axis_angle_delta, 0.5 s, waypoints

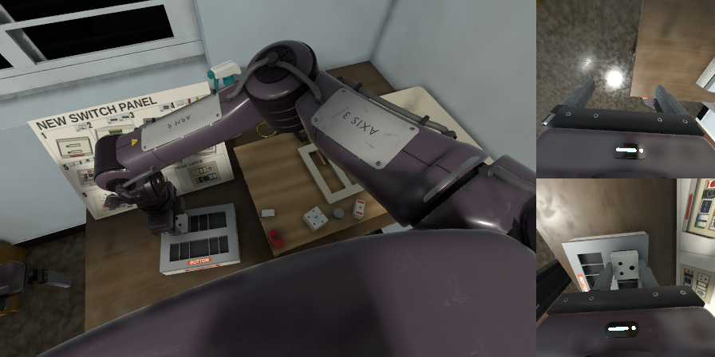R 407 128 78, 0 0 -100, 98 -19 0, 44. L 332 421 127, 0 0 -100, 0 -100 0, 110. Base. Head -20 60. Camera 118 -19 697, 47 -17 -87, -34 -94 0

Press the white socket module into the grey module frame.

right position: -0.1 0.1 -0.5; rotation: -0.51 -0.31 -0.80 0.2; gripper: 3.4
left position: 0.0 0.1 0.0; rotation: 0.69 -0.72 -0.05 0.1
base: 0.1 0.0 0.0
